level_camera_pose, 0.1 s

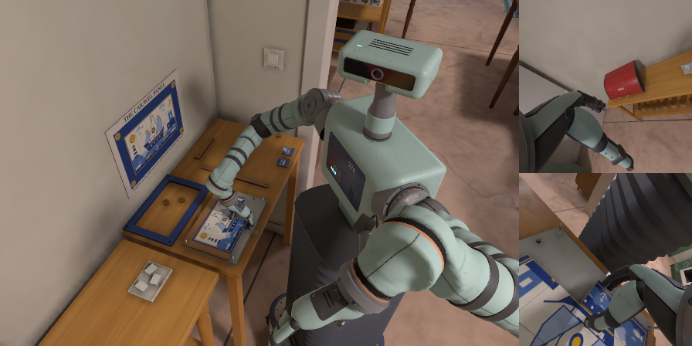R -71 1060 845, -19 98 8, 91 20 -37, 56, tips 12 5 105, 18 73 105, 4 73 105. L 69 517 218, 0 100 0, 95 0 31, 81, tips 13 10 103, 18 -89 104, 3 -90 105. Base. Camera 1092, 0 70 72, 100 0 0
R482765461481598508591520463056t500500500i500500500m500500500 L517629305500600500595500531081t500500500i500500500m500500500 B500500500

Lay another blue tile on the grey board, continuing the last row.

Rt500499500
